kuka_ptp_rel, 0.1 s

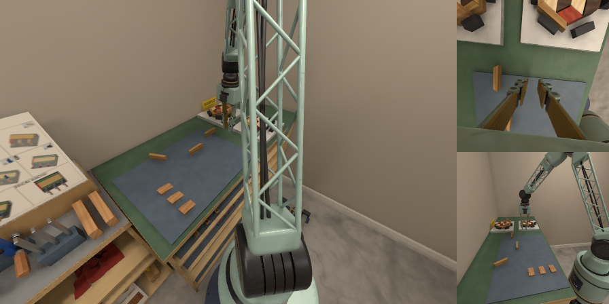R joints 45 26 110 4 44 43, 524 -480 115, 4 2 -100, -100 2 -4, 29. Torso joints 23. Base. Head -52 41. Camera 32 144 601, 47 -59 -66, -79 -62 0

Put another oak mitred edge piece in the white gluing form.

PTP_REL {A1 -2.01, A2 -0.45, A3 0.90, A4 -0.06, A5 -0.40, A6 2.31}
